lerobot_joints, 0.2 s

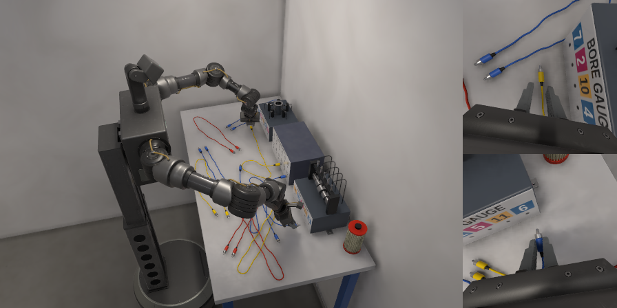R joints 92 47 -123 95 -43 -24 -34, 602 -398 65, 44 -9 -89, -21 -98 0, 13. L joints 87 23 -118 69 -75 -16 30, 625 370 63, 15 43 -89, 95 -32 0, 26. Torso joints 941. Base. Camera 145 -1315 1413, 15 72 -67, 97 -24 -4
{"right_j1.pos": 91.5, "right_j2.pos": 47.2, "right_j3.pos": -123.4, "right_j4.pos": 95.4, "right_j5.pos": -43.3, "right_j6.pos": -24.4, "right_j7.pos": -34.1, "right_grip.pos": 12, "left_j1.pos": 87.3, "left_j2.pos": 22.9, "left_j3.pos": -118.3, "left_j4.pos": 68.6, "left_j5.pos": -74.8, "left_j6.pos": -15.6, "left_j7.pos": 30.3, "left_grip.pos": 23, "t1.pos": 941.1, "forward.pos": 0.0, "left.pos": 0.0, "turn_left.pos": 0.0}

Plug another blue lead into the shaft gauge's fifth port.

{"right_j1.pos": 89.7, "right_j2.pos": 48.3, "right_j3.pos": -122.8, "right_j4.pos": 92.8, "right_j5.pos": -37.9, "right_j6.pos": -21.3, "right_j7.pos": -45.9, "right_grip.pos": 0, "left_j1.pos": 87.5, "left_j2.pos": 23.0, "left_j3.pos": -118.2, "left_j4.pos": 68.8, "left_j5.pos": -74.9, "left_j6.pos": -15.6, "left_j7.pos": 30.4, "left_grip.pos": 23, "t1.pos": 939.8, "forward.pos": -0.1, "left.pos": 0.0, "turn_left.pos": 0.0}
